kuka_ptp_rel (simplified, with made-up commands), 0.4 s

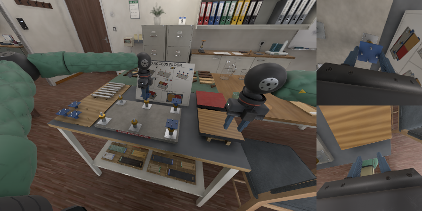R joints 101 62 -86 139 -77 94 -100, 499 -221 123, 0 0 -100, -3 -100 0, 42. L joints 107 51 -102 113 100 -87 -31, 713 222 97, 0 0 -100, 100 -3 0, 55. Torso joints 520. Base. Camera 146 18 454, 78 17 -60, 21 -98 0

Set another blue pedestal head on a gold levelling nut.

L: PTP_REL {A1 -0.72, A2 0.11, A3 -0.16, A4 0.23, A5 -0.72, A6 0.51, A7 0.13}
L: GRIP(45.2)
